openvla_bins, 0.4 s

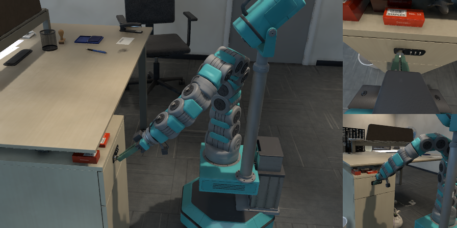R -193 166 1425, -77 54 35, 8 -45 89, 5. Camera 1450, 2 -87 -49

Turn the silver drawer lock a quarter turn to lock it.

128 128 129 128 127 129 62
